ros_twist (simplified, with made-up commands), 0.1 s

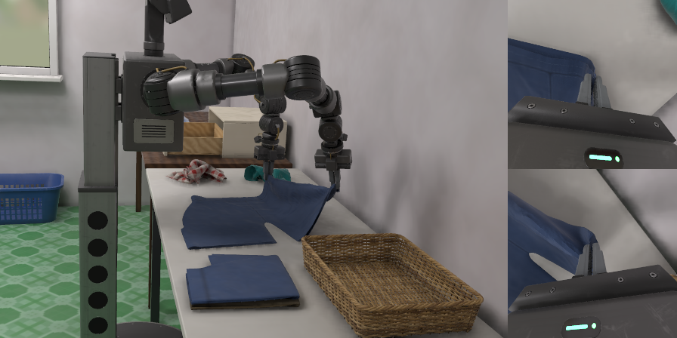R 631 -169 171, 25 21 -95, 86 -50 12, 4. L 509 236 87, 0 0 -100, 99 12 0, 7. Base. Camera -51 -1882 666, 22 94 -24, 97 -22 6

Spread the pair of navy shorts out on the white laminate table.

right_twist: {linear: {x: -0.090, y: -0.018, z: 0.082}, angular: {x: -0.16, y: 0.10, z: 0.37}}
right_gripper: {position: 0.001}
left_twist: {linear: {x: -0.045, y: 0.001, z: 0.037}, angular: {x: 0.00, y: 0.00, z: 0.00}}
left_gripper: {position: 0.007}
cmd_vel: {linear: {x: 0.000, y: 0.000}, angular: {z: 0.00}}
